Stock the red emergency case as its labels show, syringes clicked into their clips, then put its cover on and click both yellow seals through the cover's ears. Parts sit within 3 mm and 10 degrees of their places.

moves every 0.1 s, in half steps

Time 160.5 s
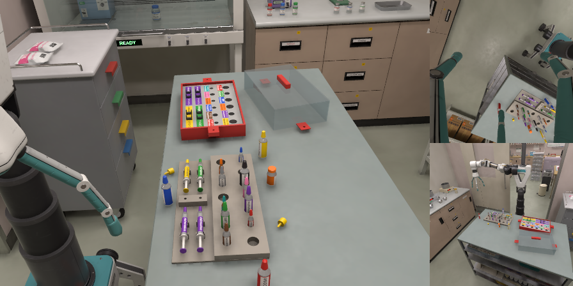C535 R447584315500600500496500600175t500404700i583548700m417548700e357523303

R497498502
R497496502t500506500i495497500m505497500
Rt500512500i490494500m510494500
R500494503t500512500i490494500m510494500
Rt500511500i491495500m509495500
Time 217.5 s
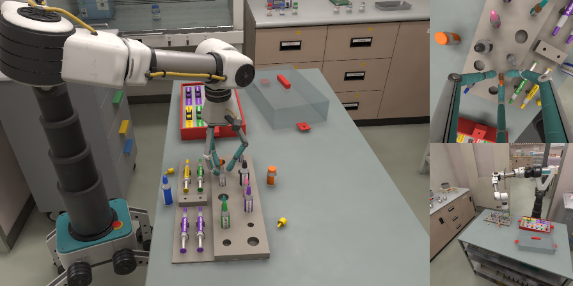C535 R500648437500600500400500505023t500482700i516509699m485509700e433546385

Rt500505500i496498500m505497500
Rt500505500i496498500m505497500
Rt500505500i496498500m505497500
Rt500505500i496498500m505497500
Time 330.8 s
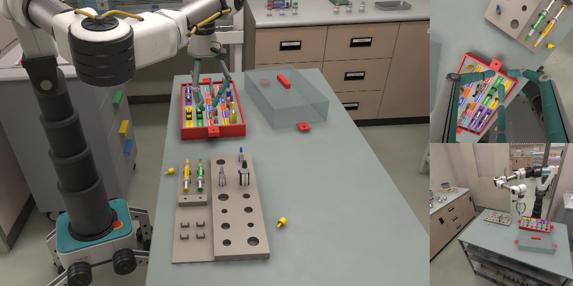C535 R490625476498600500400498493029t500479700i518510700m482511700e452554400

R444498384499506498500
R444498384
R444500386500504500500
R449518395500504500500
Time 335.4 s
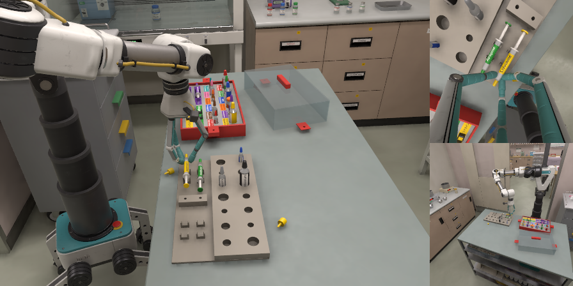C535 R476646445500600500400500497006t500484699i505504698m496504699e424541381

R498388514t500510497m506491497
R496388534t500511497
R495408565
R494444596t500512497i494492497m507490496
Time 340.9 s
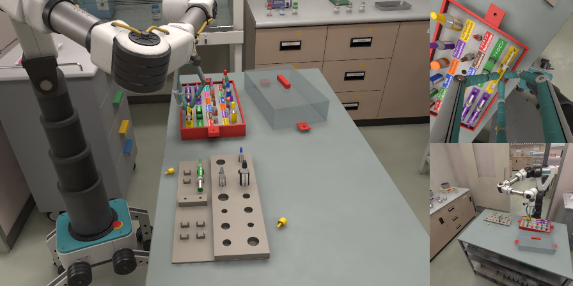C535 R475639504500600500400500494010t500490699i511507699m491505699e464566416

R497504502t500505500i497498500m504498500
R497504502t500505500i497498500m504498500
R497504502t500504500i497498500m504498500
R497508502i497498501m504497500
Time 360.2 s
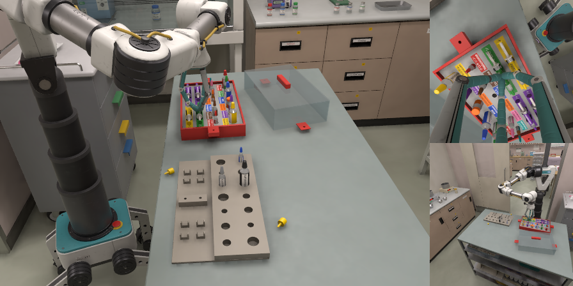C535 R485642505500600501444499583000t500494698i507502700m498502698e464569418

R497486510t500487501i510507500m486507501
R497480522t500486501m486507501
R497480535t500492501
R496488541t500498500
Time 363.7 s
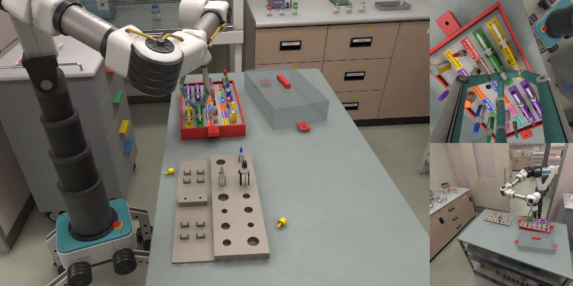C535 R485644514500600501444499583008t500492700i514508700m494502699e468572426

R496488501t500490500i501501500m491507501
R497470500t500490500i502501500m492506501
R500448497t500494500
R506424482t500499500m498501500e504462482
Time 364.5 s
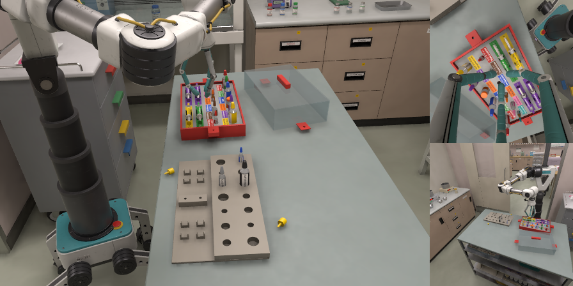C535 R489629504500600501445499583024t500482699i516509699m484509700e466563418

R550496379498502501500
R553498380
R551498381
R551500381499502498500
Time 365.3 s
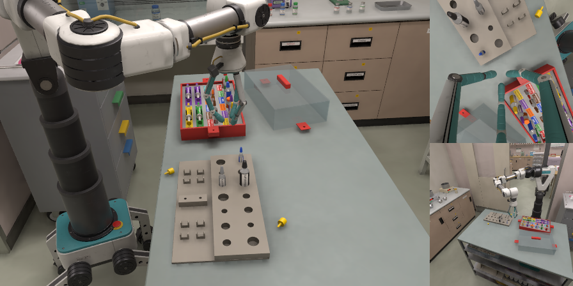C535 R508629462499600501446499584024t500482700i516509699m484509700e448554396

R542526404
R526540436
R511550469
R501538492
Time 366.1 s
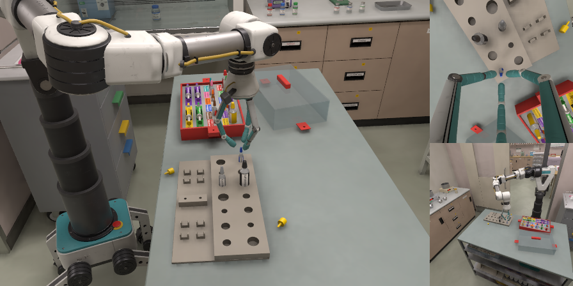C535 R514638448500600500447500585024t500482700i516509699m484509700e444554393

R498538504
R498554504
R498552504
R497534502
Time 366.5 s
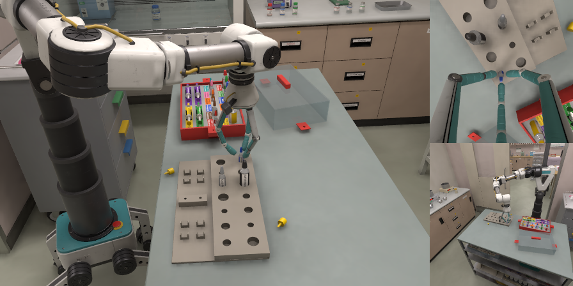C535 R514646449500600500447500585024t500482700i516509699m484509700e445556394

R496516501
hold
hold
hold
Rt500503500i498499500m503498500
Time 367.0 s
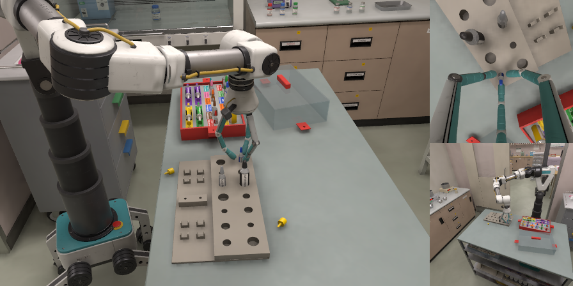C535 R514648449500600500447500585024t500482700i516509699m484509700e445557394

Rt500505500i496498500m505497500
Rt500505500
Rt500505500i496498500m505497500
Rt500505500i496498500m505497500
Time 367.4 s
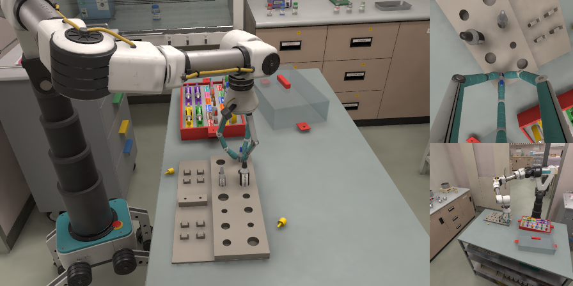C535 R514648449500600500447500585011t500488700i511507699m490506700e445557394

Rt500505500i496498500m505497500
Rt500501500i499500500m501499500
Rt500505498i494496497m507496497
Rt500509496i488492495m513493494
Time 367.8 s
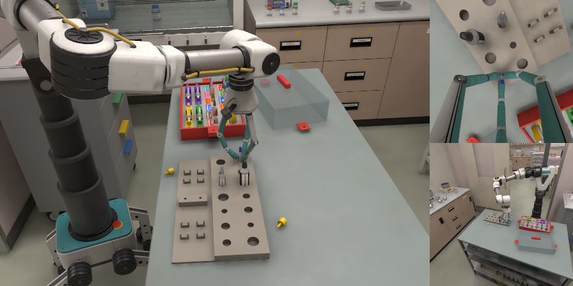C535 R514648449500600500447500585008t500490700i510506699m492505700e445557394

Rt500513495i484490493m517490492
R497494502m516491493
R498476501m515491493
R498452501
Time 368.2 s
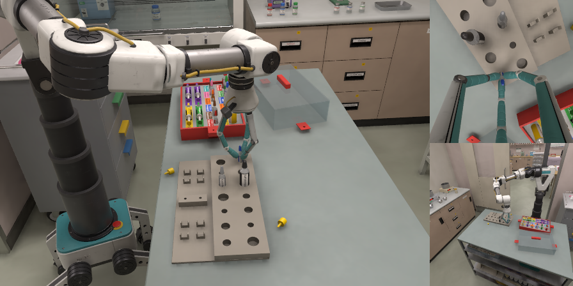C535 R514646449500600500447500585007t500491699i510506699m492505699e445557394

R498420501
R495394504
R494378512e502466496
R491380527
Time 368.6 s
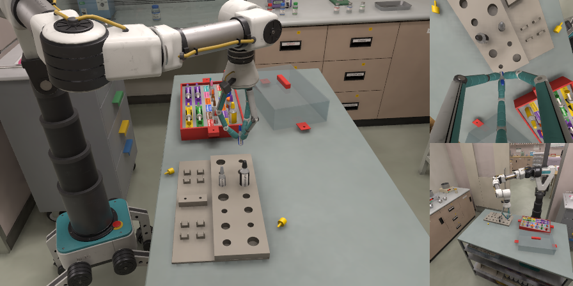C535 R513629449500600500447500585007t500491699i510506699m493505699e444552393

R483410562
R472448598
R465478621
R464490630
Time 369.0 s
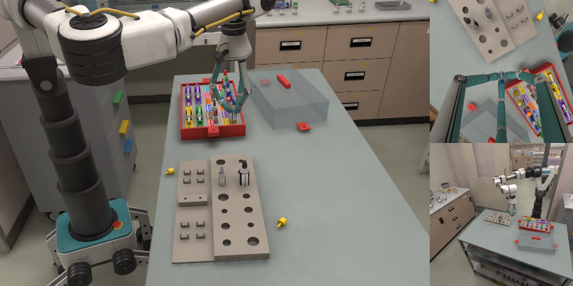C535 R510620463500600500447500585007t500491699i510506699m493505699e450552397

R463496631
R463498631
R463498631
R461496632501500502500
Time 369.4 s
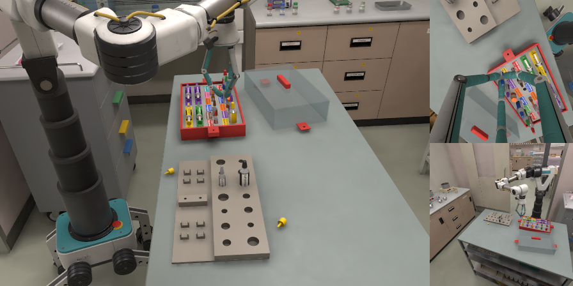C535 R504620488500600500447500585007t500491699i510506699m493505699e460557409

R461496632
R462500629
R464514622e547520585
R467532610
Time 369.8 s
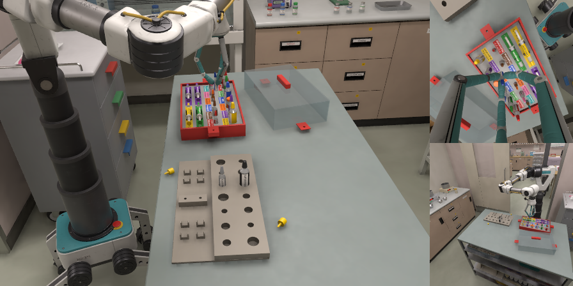C535 R498621507499600500447499585007t500491699i510506699m493505699e470562425

R476562577
R485584545
R492588516
R495574504
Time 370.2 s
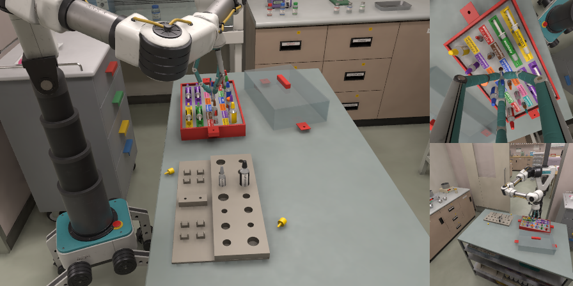C535 R496635518499600500447499585007t500491699i510506699m493505699e473568432

R497546500
hold
R498504501
hold
hold
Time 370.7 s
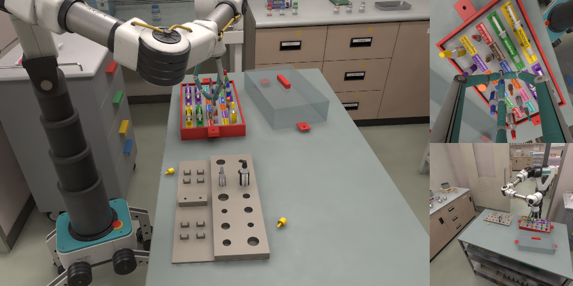C535 R496639517499600501447499585007t500491699i510506699m493505699e472570432

R498500501500500503500
R501502502501500504500
R501510502502500506500
R501516502t500511496i484492493
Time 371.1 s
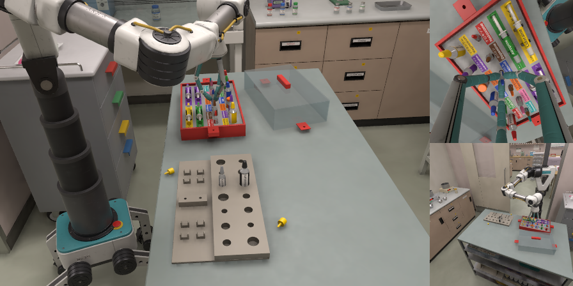C535 R496640517498600501447498585007t500491699i510506699m493505699e471571432

R498526501
R496530501
R496524501
R498510501500500500500
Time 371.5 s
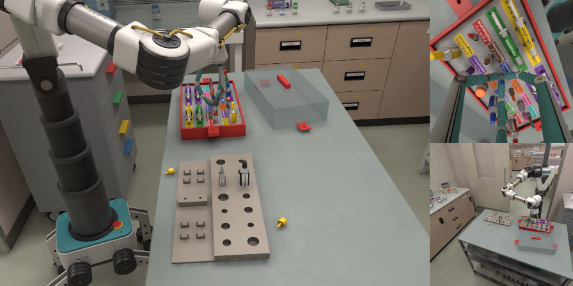C535 R496645517496600502447497585007t500491699i509506699m492505699e471573432

hold
hold
hold
Rt500505498i492495497m507495497
Rt500499500i500500501m500500501
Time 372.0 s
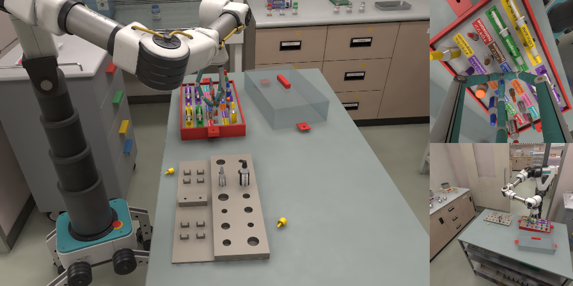C535 R496645517496600502447496585007t500491699i509506699m492505699e471573432

R496496501i501501500m499501500
R496490501t500499500i501501500m499501500
R498470501t500498500i501501499m499501499
R498444501t500497500i502501500m498501500
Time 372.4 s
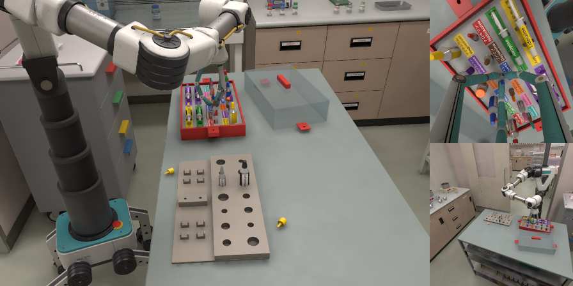C535 R496644517496600502447496585012t500488699i511507699m490506700e471572432

R502410503500496500500t500495500i504502500m495503500
R508392504500490500500i503501500
R525406509500478500500
R538438513500466500500
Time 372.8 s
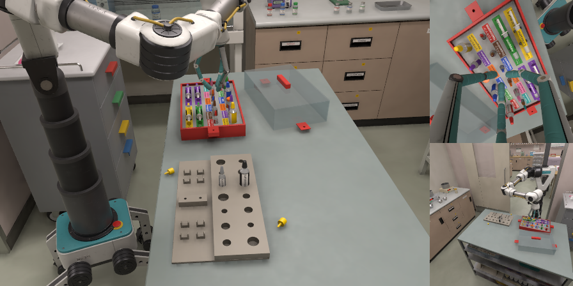C535 R498628518496600502443496582021t500484699i514509699m486509700e473566433

R548470516500456500500
R551486516500454497500
R551494516500452497500
R551496516500454497500
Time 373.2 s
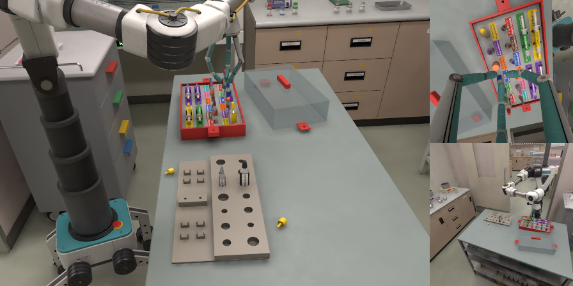C535 R507625520496600501423496564021t500483699i514509699m485509700e476563438

R551498516502454499500
R551498516502454499500
R551498516500452497500
R551498516500452497500
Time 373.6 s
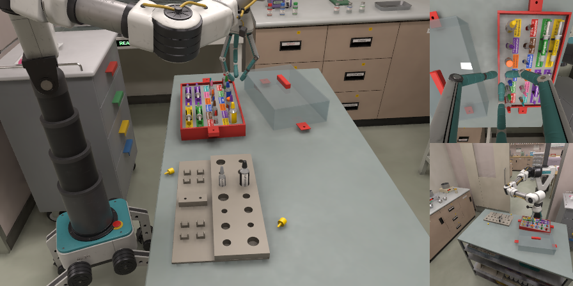C535 R516625523496600501408496540021t500483699i514509699m485509700e478562444

R551498516500454497500
R551498516500454497500
R551498516502454496500
R551498516502452496500
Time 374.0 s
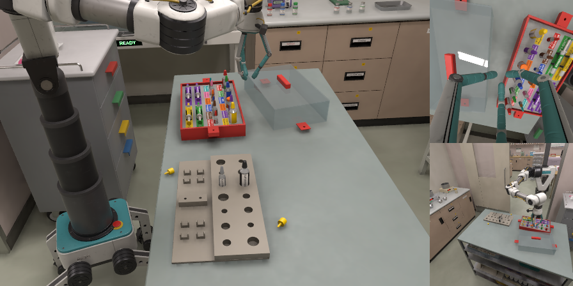C535 R526625525497600500401497513021t500483699i514509699m485509700e481560450

R551496516502452499500
R551496516500454497500
R549498517500454497500
R551498516500454497500
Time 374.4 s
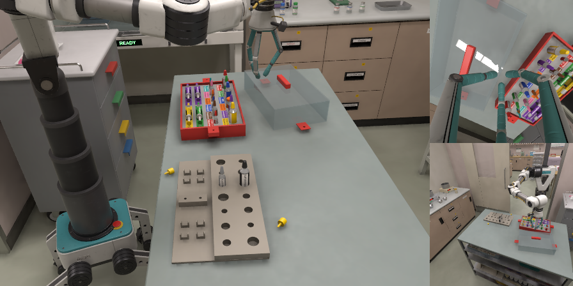C535 R535625528498600500401498485021t500483699i514509699m485509700e482558457

R550496515502452499500
R550496515502452499500
R550498515502452496500
R551498516502454496500
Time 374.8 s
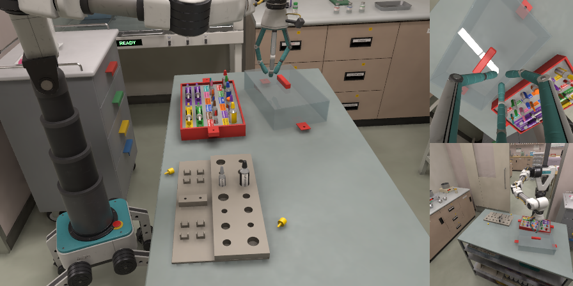C535 R544625530498600500409498458021t500483699i514509699m485509700e484555465

R550498515500454497500
R547498514500456497500
R537506514500464497500
R526516510500474497500
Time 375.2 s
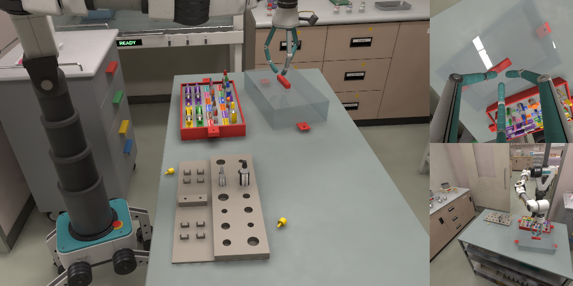C535 R552625532499600500421499438021t500483699i514509699m485509700e484553475

hold
R503508500
hold
hold
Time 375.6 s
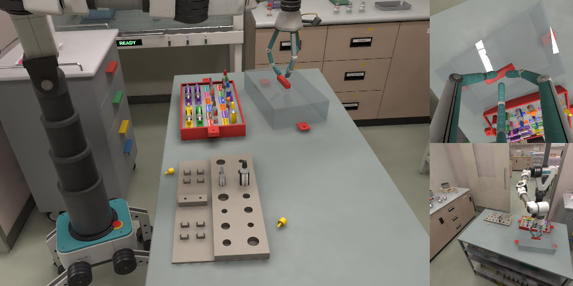C535 R555628533499600500427500432021t500483699i514509699m485509700e484553478

hold
R497500502t500497500i503501500m497501500
R495500504t500491500i508504500m493504500
R495502504t500486500i512507500m488507500
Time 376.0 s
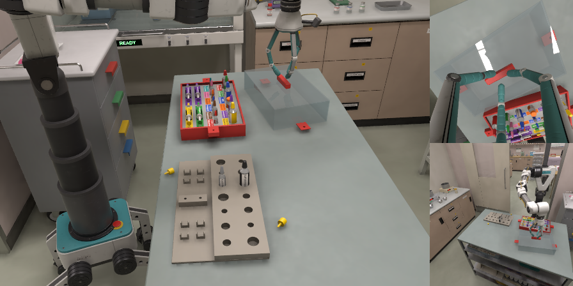C535 R555628533499600500427500432032t500477699i520511699m481511700e484553478

R494504502500498500500t500484500i514509500m486508500
R494504502t500483500i515509500m485509500
R494504502t500484500i515508500m485508500
R495506504
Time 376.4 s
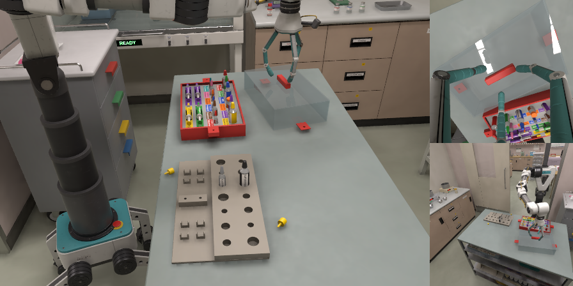C535 R555629534499600500428500431075t500455699i538522699m462522700e484554479

R495512504499500498500i505503500
R497524502
R496530501
R497524500
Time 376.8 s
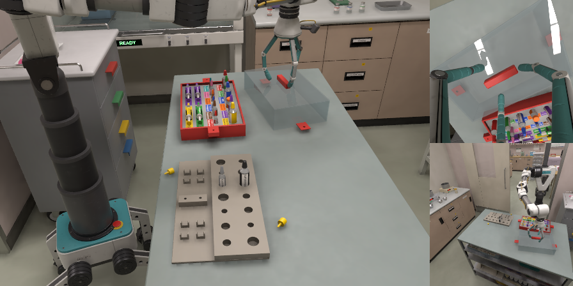C535 R555633534500600500428500431081t500453699i541523699m459523700e483555479

R496512501
hold
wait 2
Rt500503500i498499500m503499500
Rt500505500i496497500m505498500
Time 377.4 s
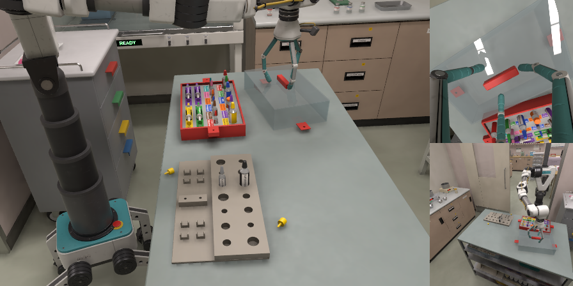C535 R555635534500600500428500431081t500454699i540523699m459523700e483556480

Rt500505500
Rt500505500i496498500m504497500
Rt500505500i500501500m504497500
Rt500505500i500501500m505497500
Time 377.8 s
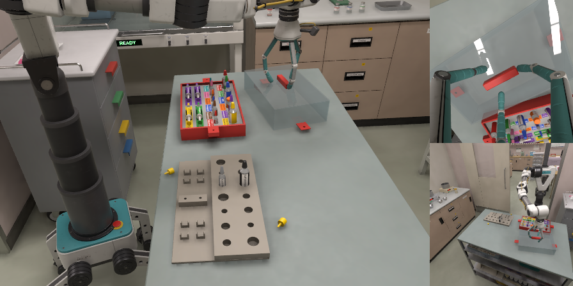C535 R555635534500600500427500431069t500461699i538522699m465520700e483556479

Rt500505500m505497500
Rt500505500m505497500
Rt500505500m505497500
Rt500505500m505497500
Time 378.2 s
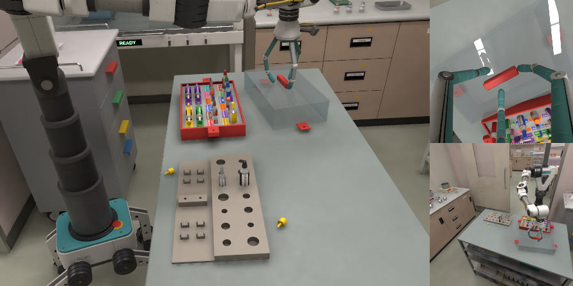C535 R555635534500600500428500431061t500467699i538522699m471516700e483556480

Rt500505500m505497499
Rt500505500m505497499
Rt500505500m505497500
Rt500505500m504498500
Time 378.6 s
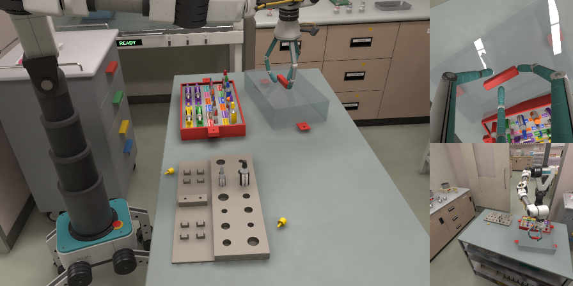C535 R555635534500600500428500431052t500474699i538522699m477513699e483556480

Rt500505500m504498500
Rt500505500m504498500
Rt500505500m504498500
Rt500505500m504498500
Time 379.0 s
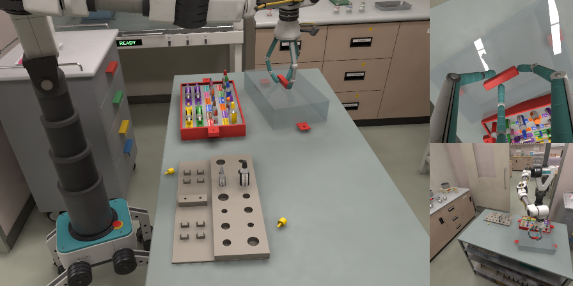C535 R555635534500600500428500431044t500480699i538522699m482510699e483556480

Rt500505500m504498500
Rt500505500m504498500
Rt500499500m504498500
Rt500501500i499499500m501499500
Rt500503499i496497500m503498499
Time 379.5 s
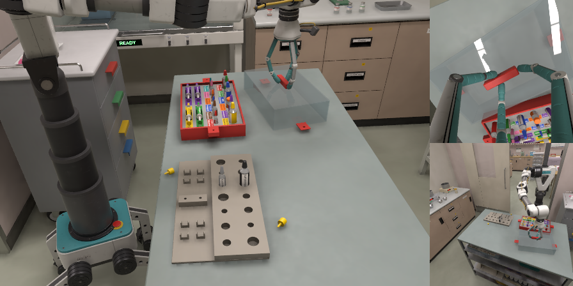C535 R555635534500600500428500431038t500484700i537522700m486508700e483556480

hold
Rt500504499m504498499
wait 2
Rt500507498i491495499m509494497
R497494500t500514495i482490496m517489492
R497476500t500520492i473485493m525485488
R496452501t500520492i473485493m525485488
R496416501t500522491i471483492m528483486
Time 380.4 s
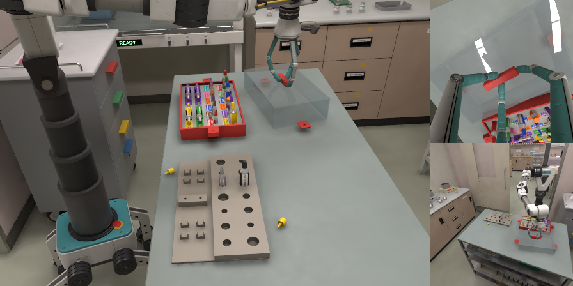C535 R555633534500600500427500431034t500486698i535521699m488508699e483555479

R496388501t500523491i469482492m530481485
R496368501
R490364500
R468380495500502500500
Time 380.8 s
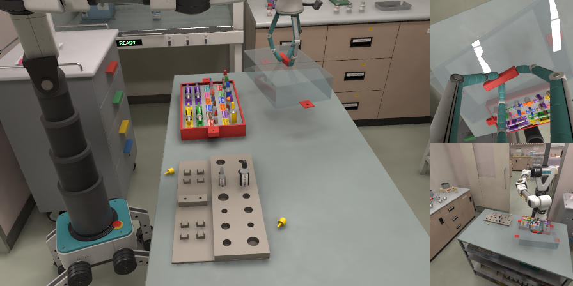C535 R555613534500600500428500431033t500487698i535521699m488509699e484546477

R439406490500504500500
R410444482500506500500
R393472480501508502500
R386492478500510503500
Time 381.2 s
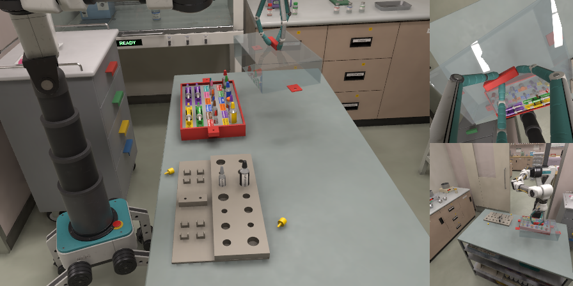C535 R543601531501600500425501433033t500487698i535521699m488509699e485543464

R382498479500510503500t500522492i469483492m529480485
R383500480500510503500
R381498481500510503500
R383498480500510503500e484510434
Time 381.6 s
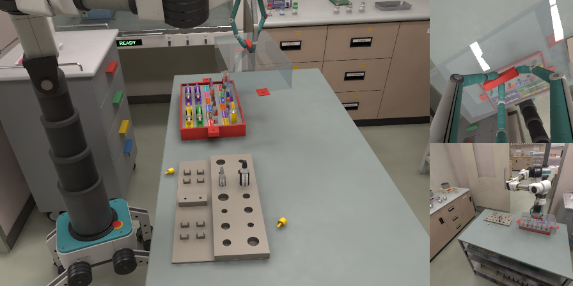C535 R523601527500600500422500438033t500487698i534522699m487508699e482547450

R383498480500510503500e483498437
R383500480500510503500e484496444
R386500480500508503500
R398500483500508503500
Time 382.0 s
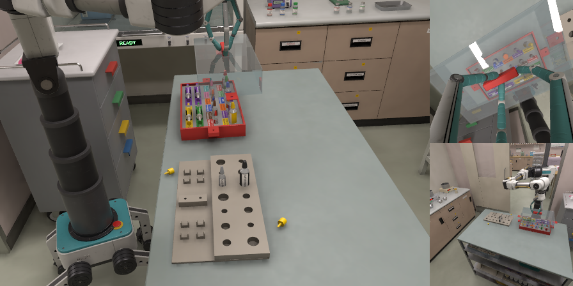C535 R503602524500600500418500443033t500487698i534522699m487508699e480547440

R418498486
R447496491
R473496495498502501500
hold
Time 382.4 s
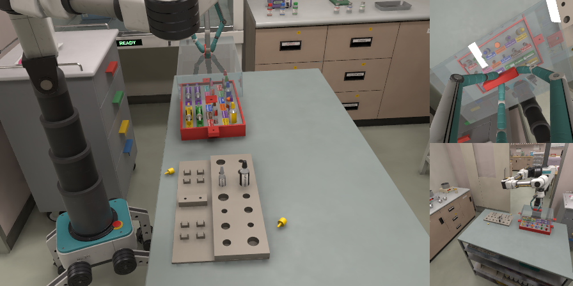C535 R493602522500600500417500445033t500487698i534522699m487508699e478548436

hold
hold
R498510504502498503500
R499524506505496506500
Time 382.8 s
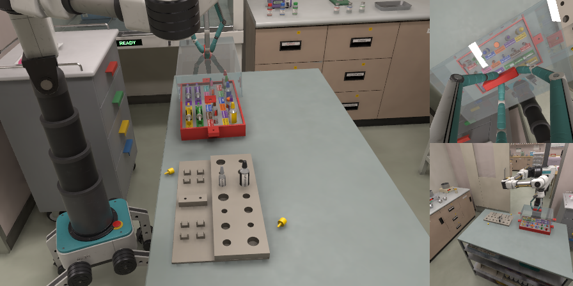C535 R493602522499600500417499445033t500487698i534522699m487508699e478548437

R501542507505494509500
R499550506503494508500
R498558504
R497560502
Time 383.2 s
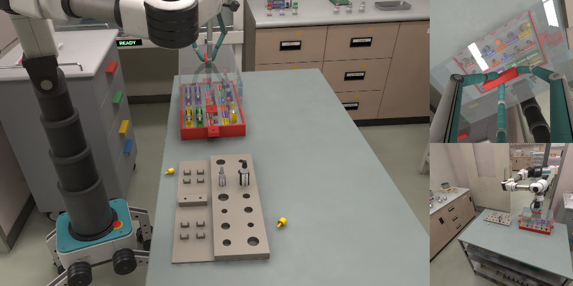C535 R493611523494600502419497442033t500487698i534522699m487508699e477553436

R496558501502500499500t499522492i471481491m530481484
R496548501
R497530502
hold
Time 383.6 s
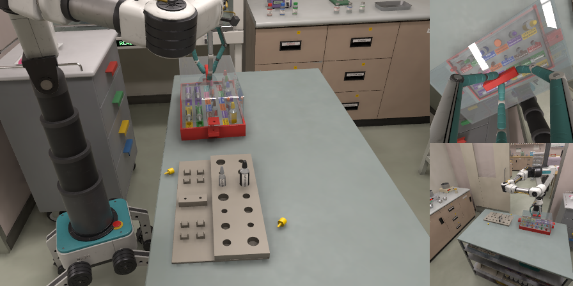C535 R493620523495600503419497442033t500486698i534521699m488508699e476557435

hold
Rt499522492i469483491
R497496500
hold
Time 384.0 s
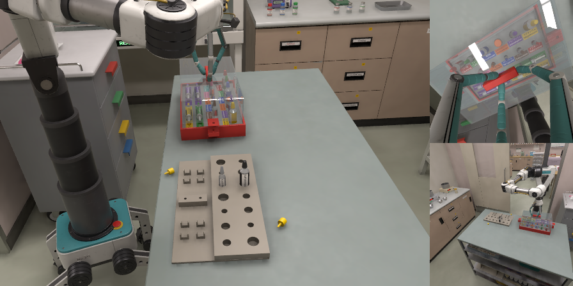C535 R493621523495600503419497442033t500486698i534521699m488508699e476557435

R497500500500502500500
R496502498500504500500
R496508498500506500500
R498510497
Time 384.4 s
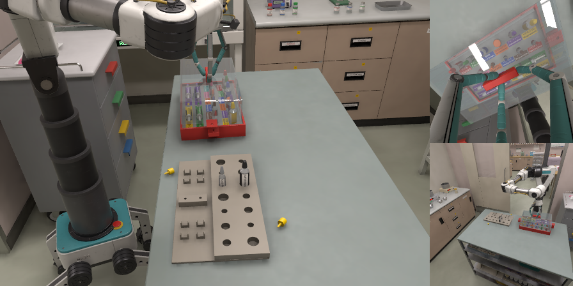C535 R493622522495600503417497444033t500486698i534521699m487508699e476558434

R500508497
R503504495
R502502496499500498500t499522492i471482491
R500504497t499522492
